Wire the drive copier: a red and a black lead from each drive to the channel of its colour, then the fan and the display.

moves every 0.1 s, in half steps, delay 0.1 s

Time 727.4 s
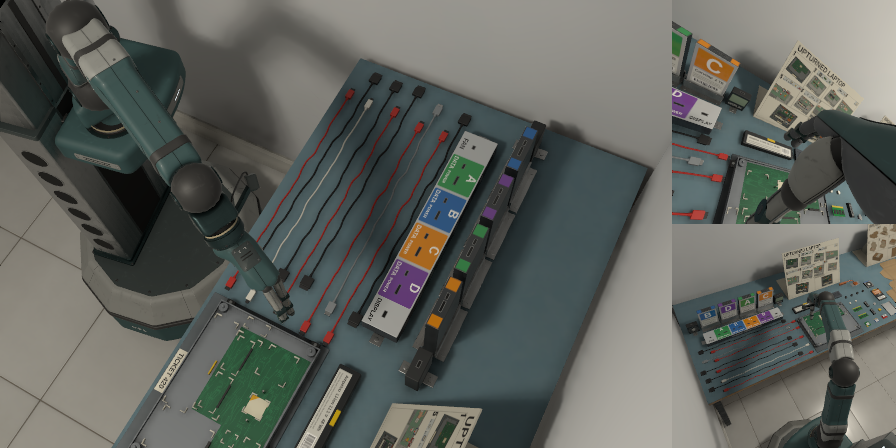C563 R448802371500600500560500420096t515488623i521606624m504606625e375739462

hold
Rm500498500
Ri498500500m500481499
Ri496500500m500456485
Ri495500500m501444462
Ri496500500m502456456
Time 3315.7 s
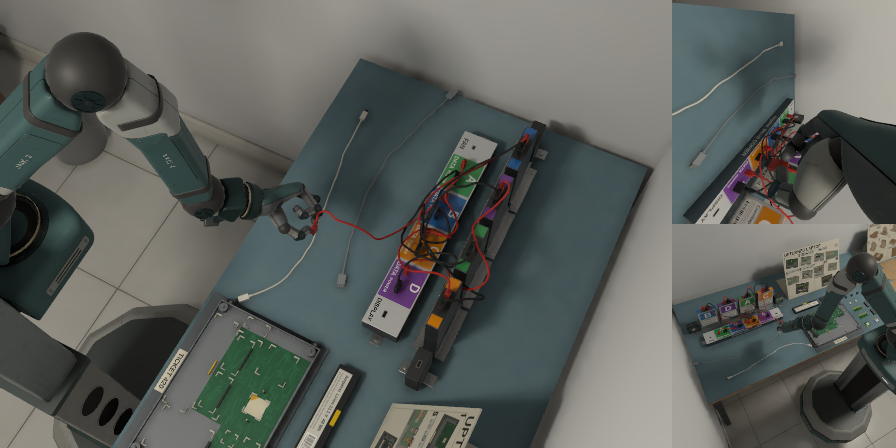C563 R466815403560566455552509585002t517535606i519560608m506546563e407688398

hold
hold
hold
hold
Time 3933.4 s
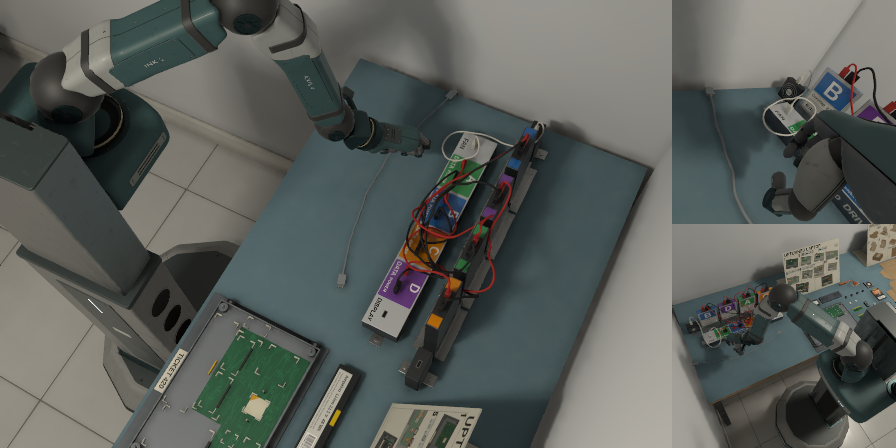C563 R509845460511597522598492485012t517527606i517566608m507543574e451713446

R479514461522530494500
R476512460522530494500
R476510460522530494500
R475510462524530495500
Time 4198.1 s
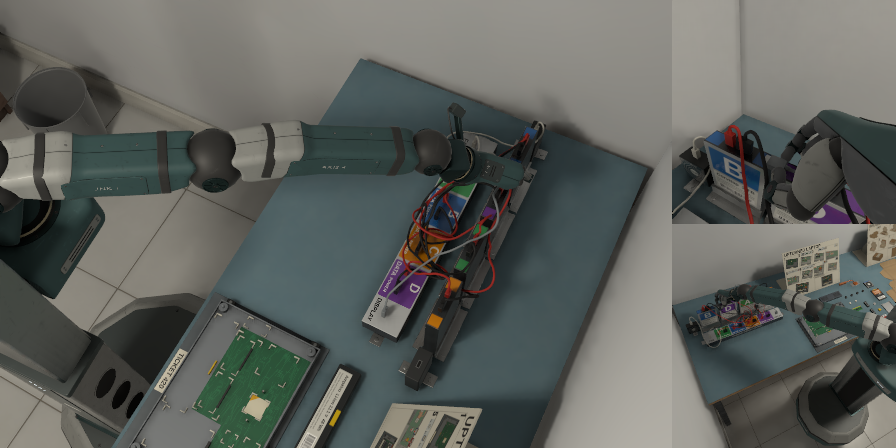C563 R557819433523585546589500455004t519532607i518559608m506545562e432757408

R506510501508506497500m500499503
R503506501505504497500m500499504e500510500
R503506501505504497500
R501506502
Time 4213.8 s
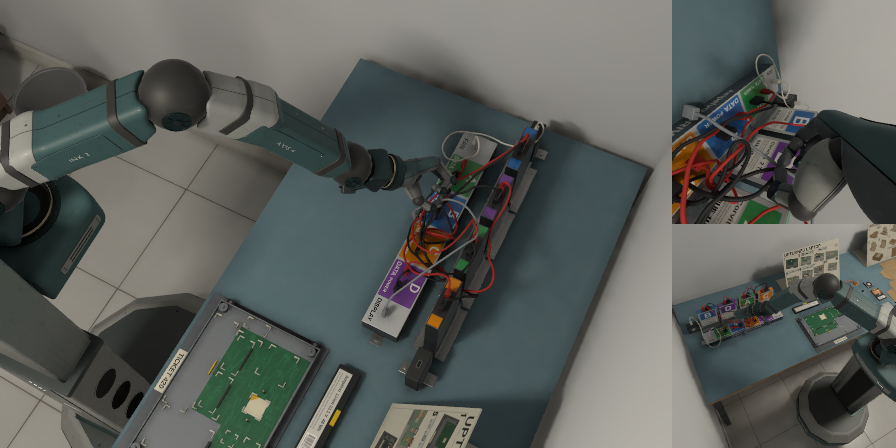C563 R528823420555570455558505581000t517534607i520550608m506543575e427715409

Rt502509495i502491494
Rt502510495i502490494m500500497
Rt501510495i502491494m500500497
Rm500500497
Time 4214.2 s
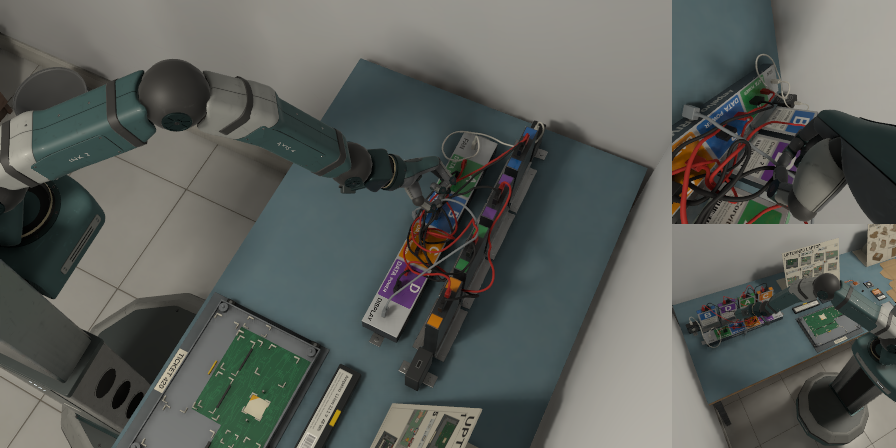C563 R528823420555570455558505581000t517534607i519549608m506544571e427715409

Rm500500497
Rm500500497
Rm500500497
Rm500500497
Rm500500497
Rm500500497
hold
Rm500501498
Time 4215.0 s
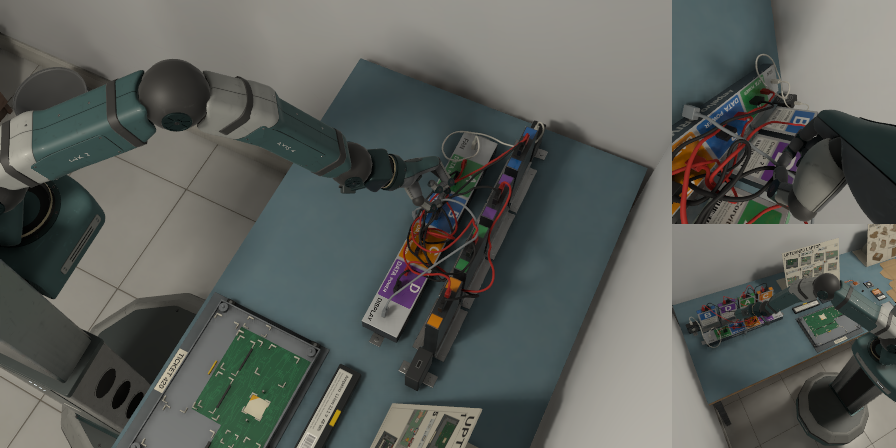C563 R528823420555570455558505581000t517534607i519549608m506544563e427715409

hold
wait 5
R492492506502500499500
R482486510504500499500
R479480512504502499500
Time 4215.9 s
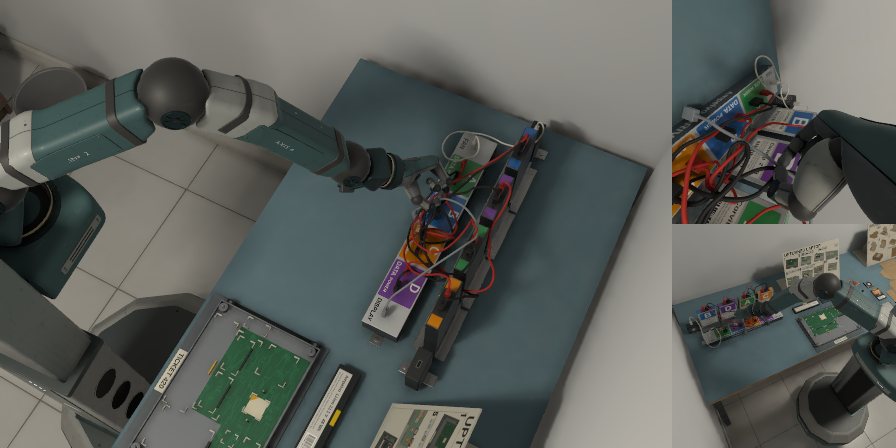C563 R526821421556571456559504581000t517534607i519549608m506545563e426713409

R477482513506502501500
R477482513i502491493
R475482513504500502500
R471480515506502501500t501511494
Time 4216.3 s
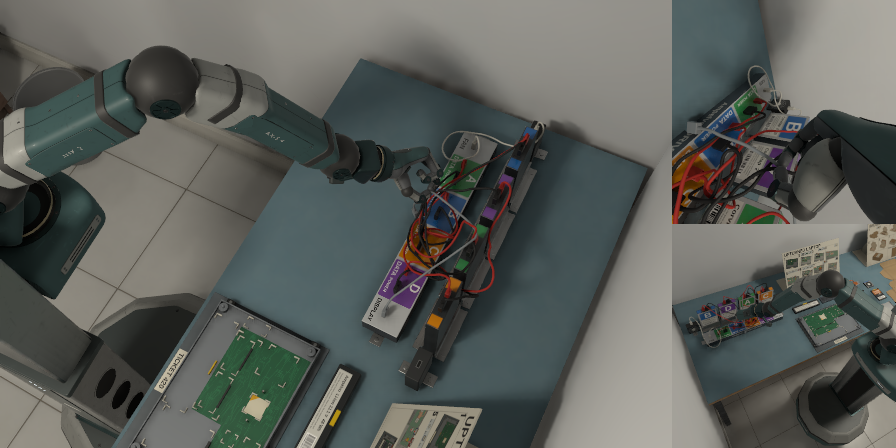C563 R522817423555572458559502581000t517534607i520549608m506545563e424707410

R468480517510504500500
R465480517514508503500
R465478519518510505500
R468476520521512505500
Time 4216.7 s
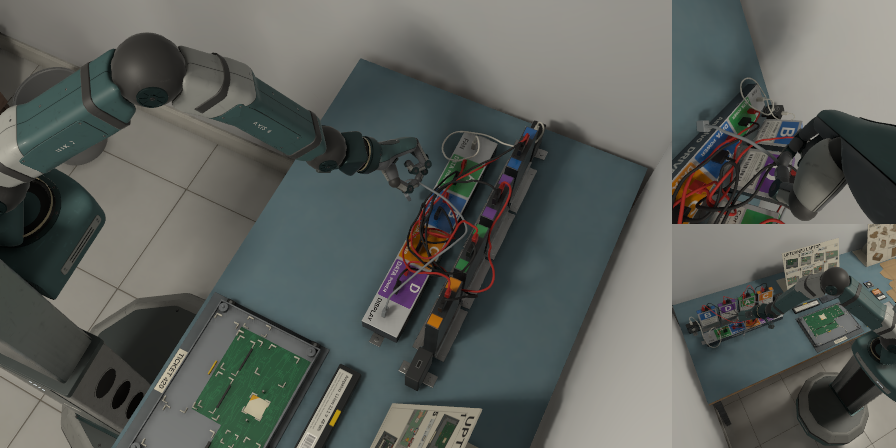C563 R515813427552577463563495577000t516536606i520549608m506545563e420701411

R472478516525516505500
R472480516529518507500
R469482519530520509500
R472484519530520508500
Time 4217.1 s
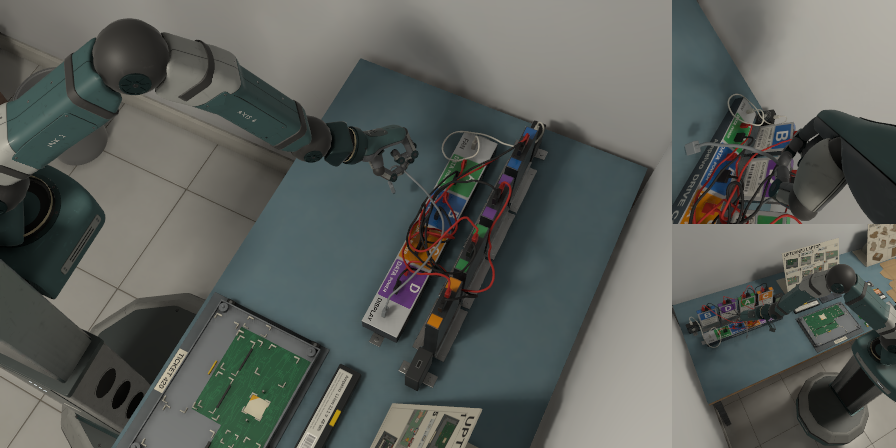C563 R508809432544586473573483566000t516536606i520549608m506545563e416695412

R477488516531522510500
R479492512531522510500
R479496512530522511500
R481500511530522511500
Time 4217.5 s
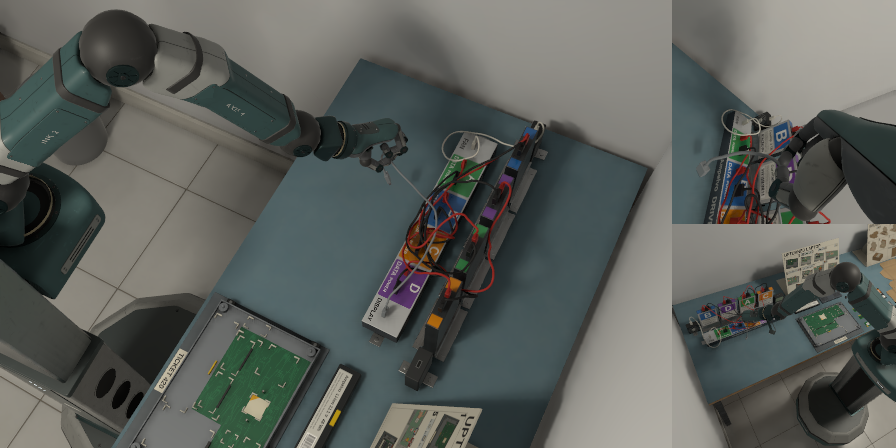C563 R503808435534593487584476549000t516536606i520549608m506545563e414692412

R482502510530522511500
R485502510530522511500
R485502510528524512500
R486502507528524512500
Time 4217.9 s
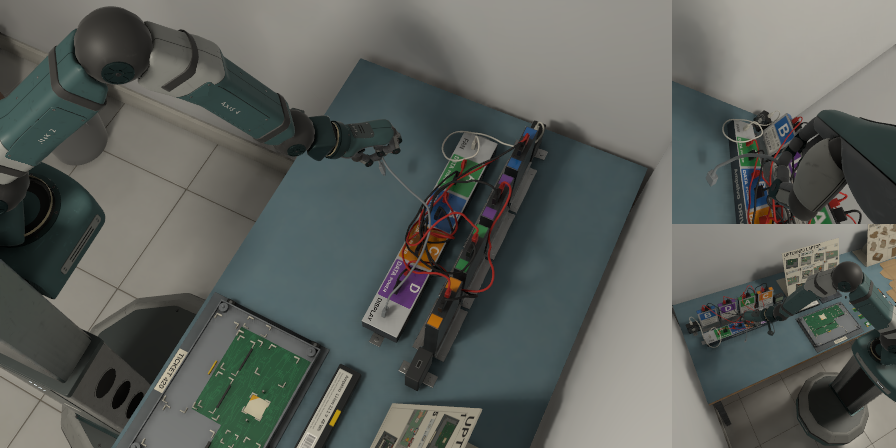C563 R499808438525597503593475528000t516536606i520549608m506545563e413691412

R486502507527524511500
R487500509527524511500
R487500509527524511500
R487500506527524511500
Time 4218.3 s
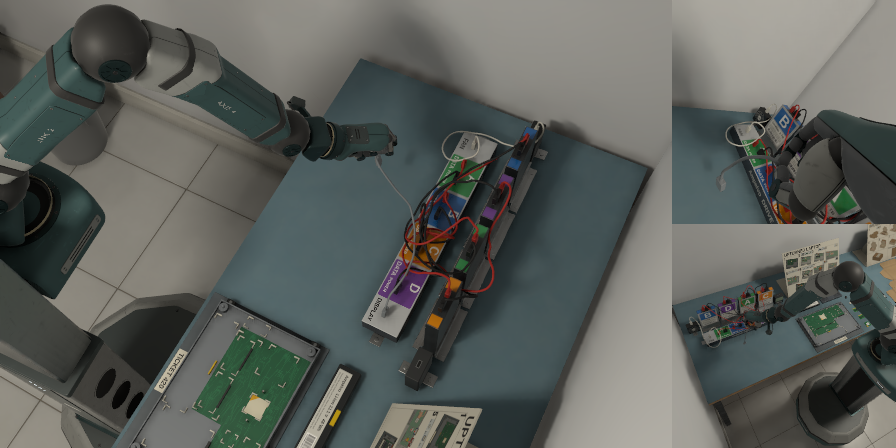C563 R496808440519596519598480506000t516536606i520549608m506545563e412690413

R489502505527526511500
R489500505528526512500
R487500506527526511500
R485502506527524511500
